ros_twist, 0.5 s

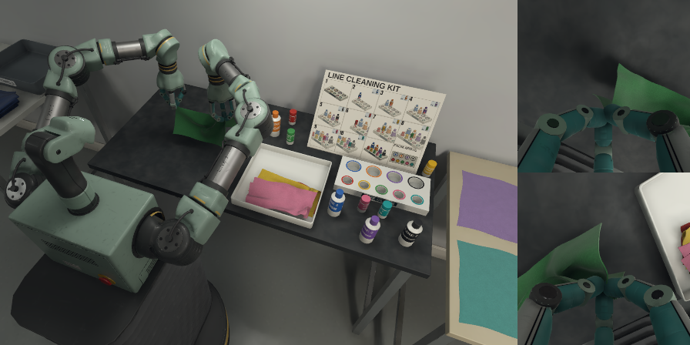R 571 -95 179, 0 -7 -100, -86 -50 4, 1, tips 0 -8 145, 5 5 144, -9 6 144. L 570 107 180, 0 7 -100, 87 -50 -3, 0, tips 0 8 144, 2 -3 143, -9 -6 144. Base. Camera -243 -522 946, 61 22 -76, 35 -94 0

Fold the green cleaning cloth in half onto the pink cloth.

right_twist: {linear: {x: 0.000, y: -0.002, z: 0.000}, angular: {x: 0.00, y: 0.00, z: 0.00}}
right_gripper: {position: 0.000}
right_thumb: {thumb_x: 0.000, thumb_y: 0.000, thumb_z: 0.000}
right_index: {index_x: 0.000, index_y: 0.000, index_z: 0.000}
right_middle: {middle_x: 0.000, middle_y: 0.000, middle_z: 0.000}
left_twist: {linear: {x: 0.000, y: 0.000, z: 0.000}, angular: {x: 0.00, y: 0.00, z: 0.00}}
left_gripper: {position: 0.000}
left_thumb: {thumb_x: 0.000, thumb_y: 0.000, thumb_z: 0.000}
left_index: {index_x: 0.000, index_y: 0.000, index_z: 0.000}
left_middle: {middle_x: 0.000, middle_y: 0.000, middle_z: 0.000}
cmd_vel: {linear: {x: -0.019, y: -0.312}, angular: {z: 0.008}}
